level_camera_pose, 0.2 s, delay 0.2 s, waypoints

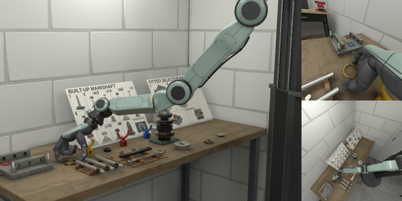R -328 530 1590, -2 89 -45, -100 0 5, 41, tips 21 15 141, 20 97 142, 8 52 90, -13 48 80. Base. Camera 1362, 0 17 98, 100 0 0
R418633647498589455400500505041t500500500i500500500m500500500r500500500 B500500500

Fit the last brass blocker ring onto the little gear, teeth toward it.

R418635647497589455400500506031t501507488i502492488r500501500
